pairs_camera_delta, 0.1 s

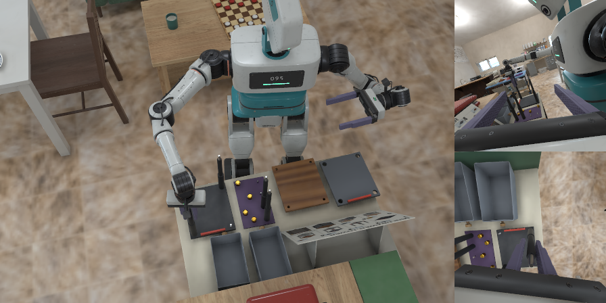R -135 235 1768, 3 52 85, -100 0 4, 27. L 408 -142 1810, -97 25 -4, -21 -72 67, 128. Base. Camera 1819, -3 -52 -85

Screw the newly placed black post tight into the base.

R: position x=+0 y=+0 z=+0 rotation rx=-0.7 ry=-14.5 rz=-23.9 | L: rotation rx=-0.1 ry=-0.1 rz=-0.1
